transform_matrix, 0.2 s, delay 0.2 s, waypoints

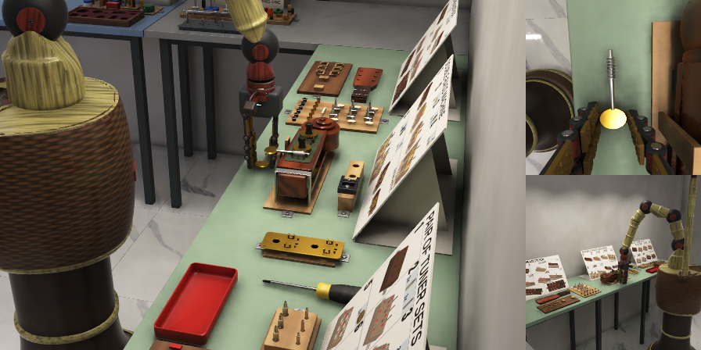R 499 -7 27, 2 4 -100, 91 -41 0, 35. Camera 243 -1487 779, 15 87 -47, 98 -17 0
matrix: 0.412 0.911 0.017 0.499 0.910 -0.412 0.038 -0.007 0.042 0.000 -0.999 0.027; gripper: 0.035

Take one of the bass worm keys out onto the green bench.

matrix: 0.412 0.911 0.019 0.498 0.910 -0.413 0.039 -0.007 0.043 0.001 -0.999 0.022; gripper: 0.046
